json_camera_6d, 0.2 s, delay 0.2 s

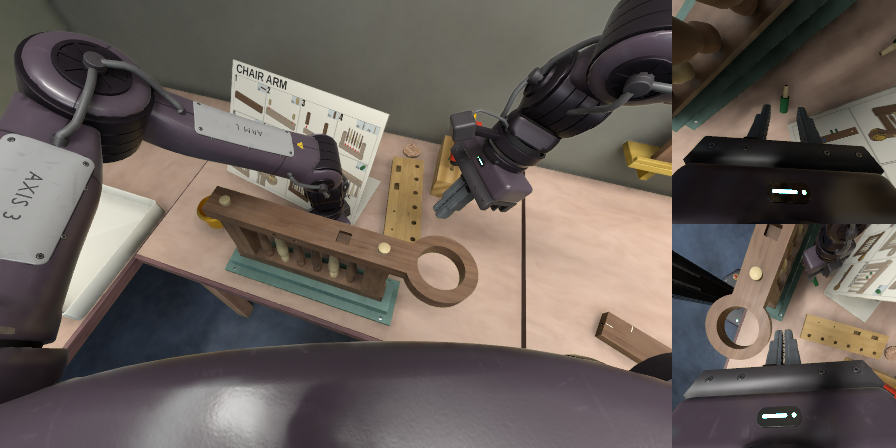R 176 -25 461, -34 53 78, -15 -85 51, 2. L -5 25 720, 9 47 88, -50 -74 45, 37. Base. Camera 685, 0 -51 -86
{"right": {"position": [0.176, -0.025, 0.461], "rotation": [-0.929, -0.052, -0.367, -0.154, -0.846, 0.510], "gripper": 0.002}, "left": {"position": [-0.005, 0.025, 0.720], "rotation": [-0.861, 0.479, -0.172, -0.502, -0.739, 0.449], "gripper": 0.037}, "base": [0.000, 0.000, 0.000]}

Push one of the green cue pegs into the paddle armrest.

{"right": {"position": [0.176, -0.025, 0.462], "rotation": [-0.929, -0.052, -0.366, -0.154, -0.846, 0.511], "gripper": 0.006}, "left": {"position": [-0.002, 0.038, 0.748], "rotation": [-0.864, 0.478, -0.159, -0.495, -0.744, 0.449], "gripper": 0.037}, "base": [0.000, 0.000, 0.000]}
